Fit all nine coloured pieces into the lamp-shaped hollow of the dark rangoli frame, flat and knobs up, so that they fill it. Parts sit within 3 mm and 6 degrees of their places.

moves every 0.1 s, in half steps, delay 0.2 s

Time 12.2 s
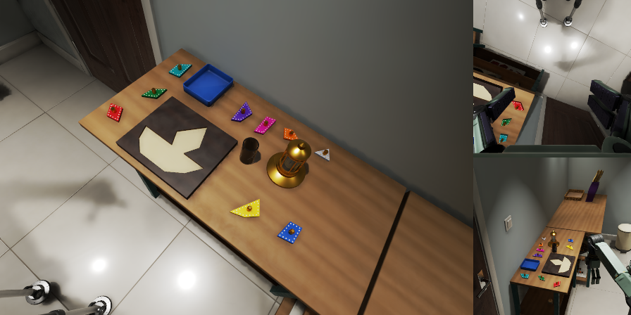C562 R375598325500600500403500524120e288562319

hold
B500499500
B500496500
B500491500
B500486500
B501482500
B501478500
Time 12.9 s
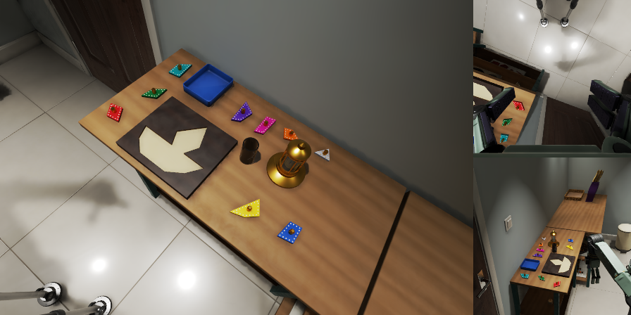C562 R377598324500600500403500524120e290562318

B501474500
B501470500
B501468500
B501465500
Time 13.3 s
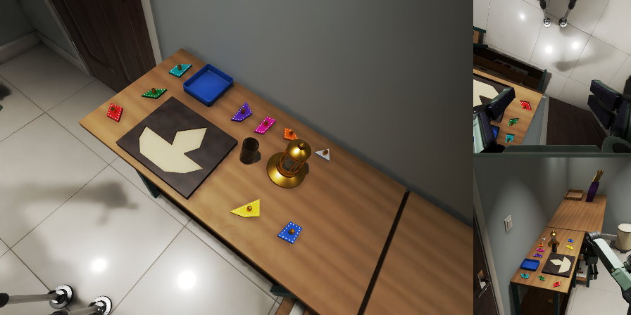C562 R386598322500600500403500524120e299562317

B501462500
B501460500
B501458500
B501457500
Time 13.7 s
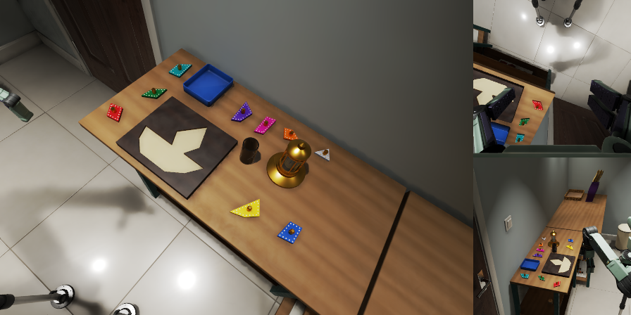C562 R400598319500600500403500524120e314562313

B501457500
B501457500
B501457500
B501456500
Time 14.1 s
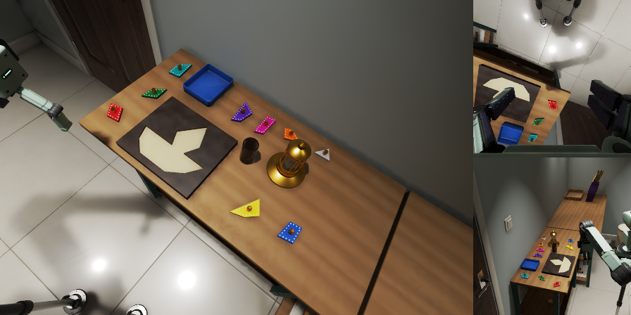C562 R419598315500600500403500524120e332562309

B501457500
B501459500
B501462500
B501464500
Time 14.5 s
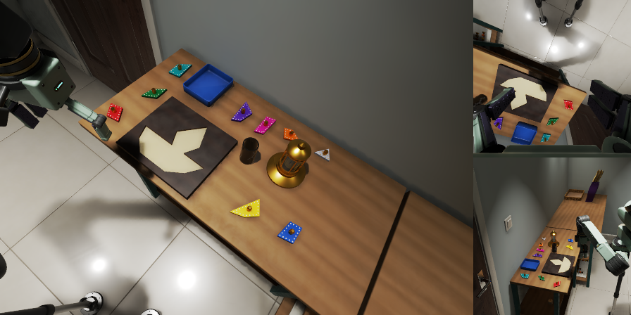C562 R437598311500600500403500524120e350562305

B501466500
B501470500
B501473500
B501477500
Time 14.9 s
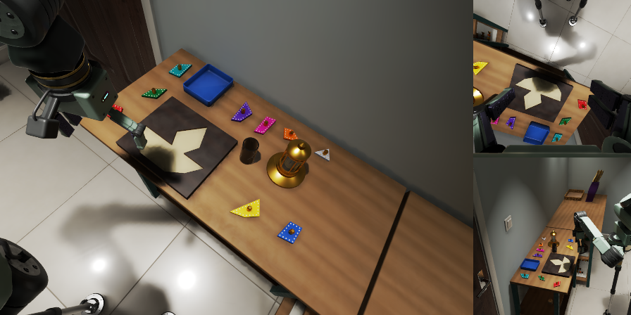C562 R453598308500600500403500524120e366562302

B501481500
B500485500
B500490500
B500494500
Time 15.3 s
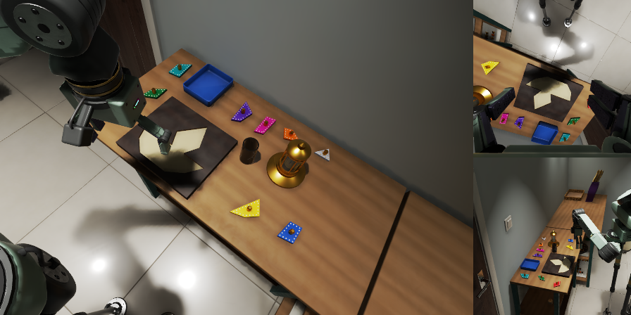C562 R463598306500600500403500524120e376562300

hold
hold
hold
R512500497500494500486
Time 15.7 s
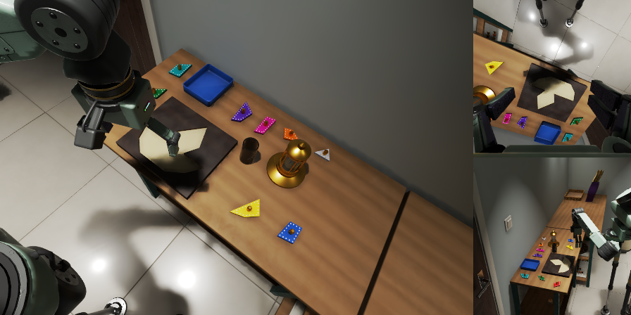C562 R466598305500600500403500524120e379562299

R532502493500484500472
R558508488500470500500e546468521
R583518484500458500462e573484553
R607540478500446500500e604514588
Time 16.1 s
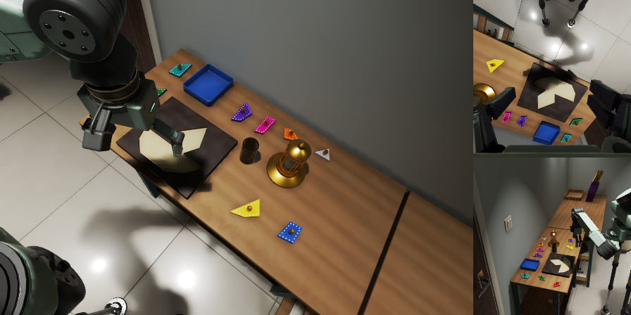C562 R469598304500600500402500518116e381560300

R622562475501438498463e627538601
R626580473501436498500e636544588
R623588473501436498467e638550572
R615586474500440497500e625538549
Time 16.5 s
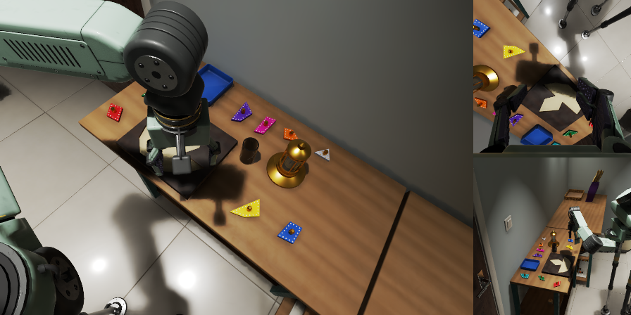C562 R490607300499600500402499481083e403561315

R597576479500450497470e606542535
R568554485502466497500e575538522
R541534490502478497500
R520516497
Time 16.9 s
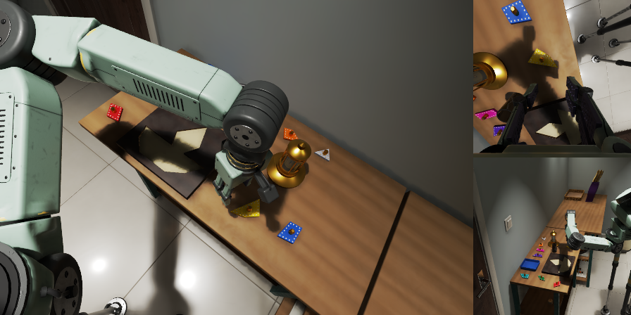C562 R514624294499600500419499441046e430569327

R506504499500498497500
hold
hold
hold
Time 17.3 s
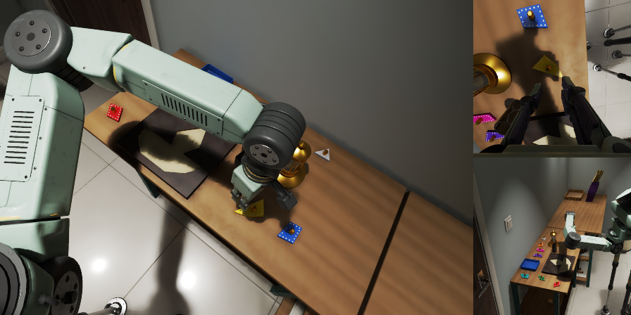C562 R520629293500600500426500433034e437572328

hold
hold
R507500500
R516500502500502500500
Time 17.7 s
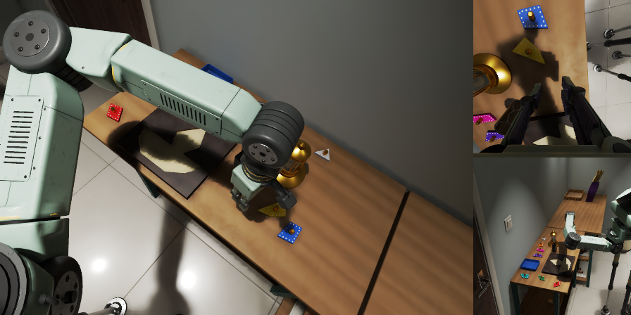C562 R520629293500600500425500433034e436572328

R528500503500504500500
R534500505500504500500
R530502502
R520502502500502500500
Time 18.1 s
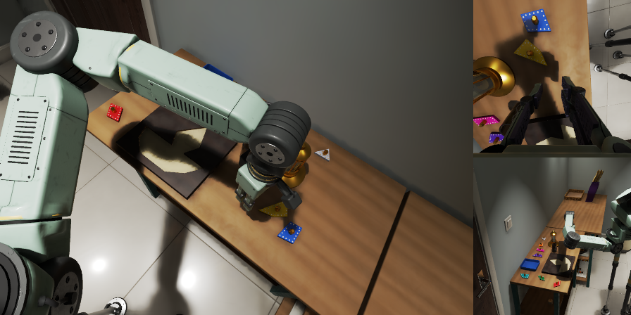C562 R523629293500600500425500434034e439572328

R510500500
hold
hold
hold
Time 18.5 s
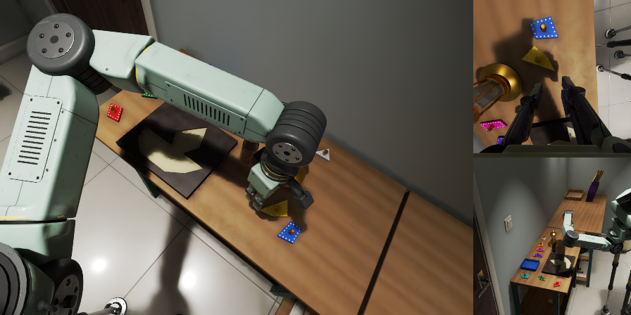C562 R528629294500600500423500436034e444572328

R509500501
R519500501500502500500
R533500502500504500500
R543500502500504500500
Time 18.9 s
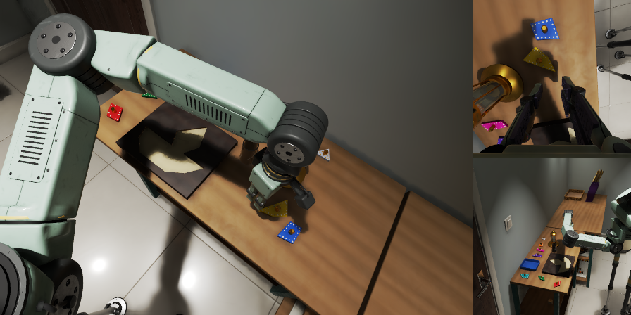C562 R529629294500600500423500436034e445572328

R539500501500504500500
R526500502
hold
R504500501
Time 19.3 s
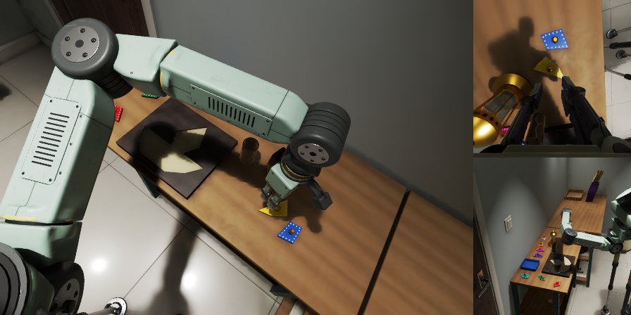C562 R537629294500600500421499438034e452573327

hold
R500500500
R500502500
R505510494
R509522487
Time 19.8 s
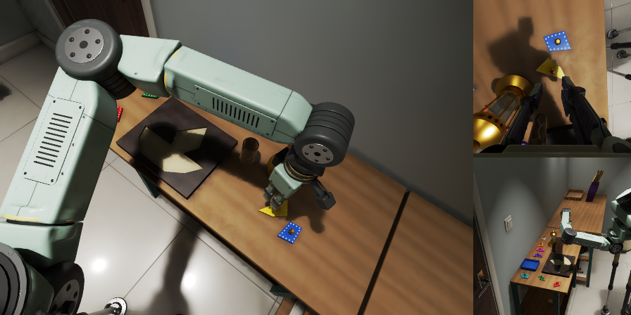C562 R538629294500600500421500438034e454573327

R515534483
R515542483
R508544489
R505542494500500500488
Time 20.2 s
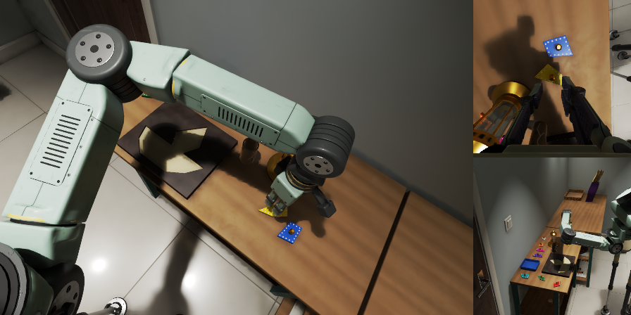C562 R540635291500600500421500438034e456574327

R501528498
R500518500
hold
hold
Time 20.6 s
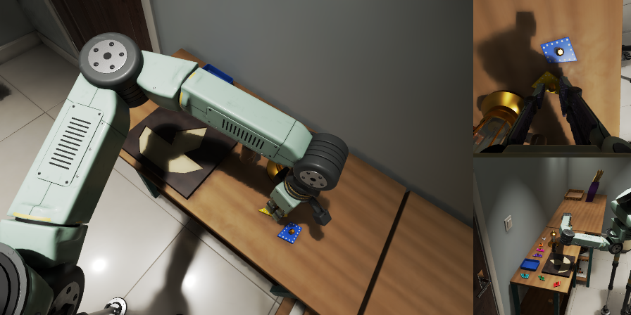C562 R541642290499600500421500438023e459578327

R500500500500500500484
hold
hold
hold
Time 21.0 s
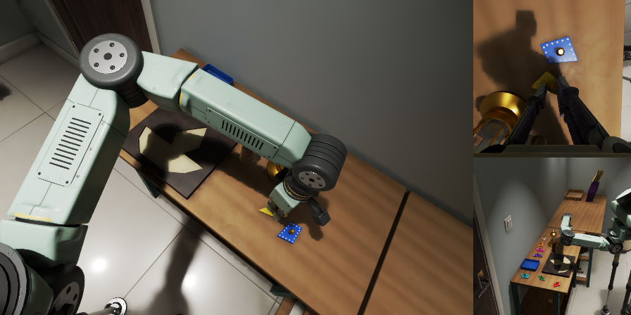C562 R541643290500600500421500438016e459578327

hold
hold
R500498500
R500488500
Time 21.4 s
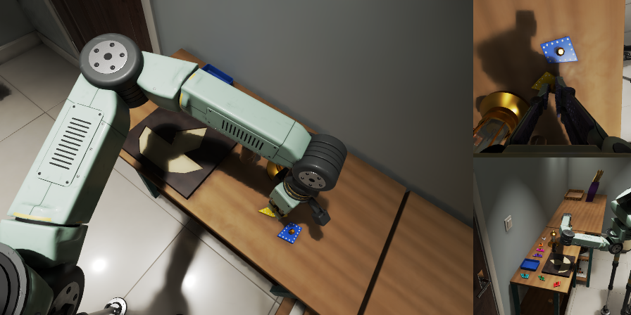C562 R541643290500600500421500438011e459578327

R500476500
R500462500
R500454500
R500458500
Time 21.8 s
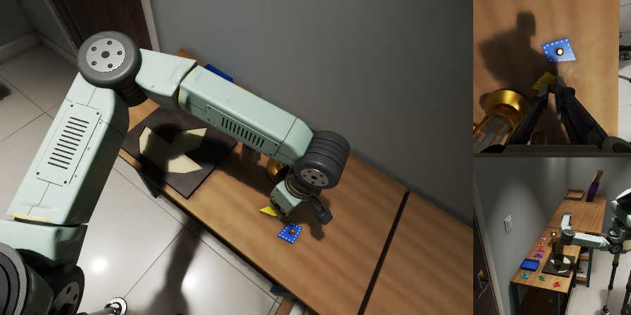C562 R541639290500600500421500438010e459577327

R500470500
R500484500
hold
hold
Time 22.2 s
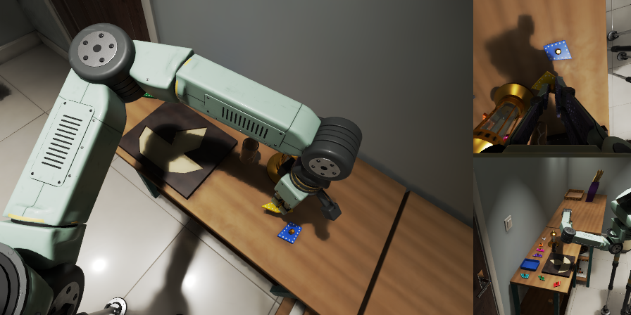C562 R541631290500600500421500438010e458573326

hold
R486502499
R465500497500502500500
R435500498500504500500
R410500502500504500500
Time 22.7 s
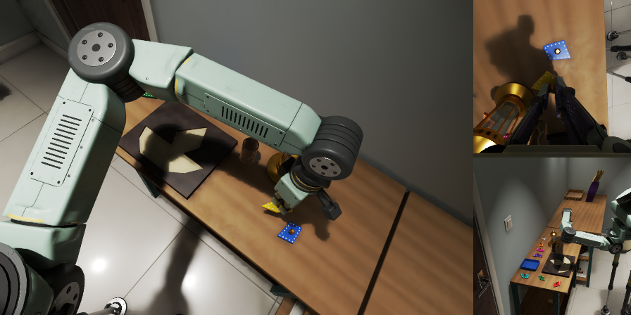C562 R540631290499600500421500438010e457573326

R391500508500506500500
R384500517499506502500
R387500530499506502500
R398500542499508502500
